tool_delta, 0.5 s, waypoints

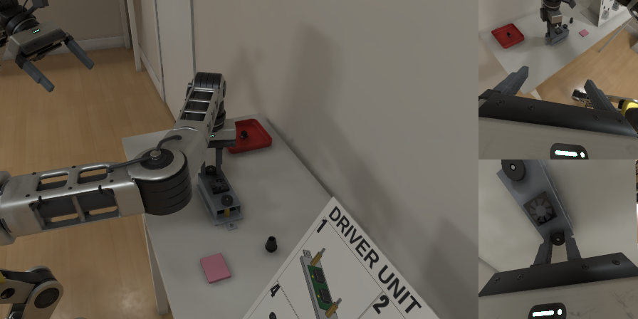R -53 590 764, 0 100 0, -99 0 -12, 24. L -373 401 857, 70 63 -33, -46 5 -88, 110. Camera 1450, 1 59 81, 100 -2 0

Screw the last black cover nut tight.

R500500500500500396511 L500500500
